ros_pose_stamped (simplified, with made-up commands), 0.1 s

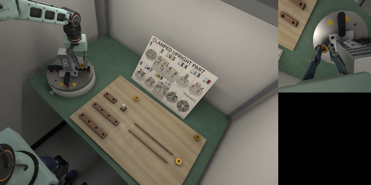R 520 287 135, 0 0 -100, -76 65 0, 28. Base. Camera 203 -291 821, 48 27 -83, 64 -76 12
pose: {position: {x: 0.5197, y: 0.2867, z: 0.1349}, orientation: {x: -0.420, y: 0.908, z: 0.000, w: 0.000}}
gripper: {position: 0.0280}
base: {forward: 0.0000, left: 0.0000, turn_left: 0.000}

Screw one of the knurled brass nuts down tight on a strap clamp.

pose: {position: {x: 0.5199, y: 0.2876, z: 0.1360}, orientation: {x: -0.379, y: 0.926, z: 0.000, w: 0.000}}
gripper: {position: 0.0182}
base: {forward: 0.0001, left: 0.0000, turn_left: 0.000}
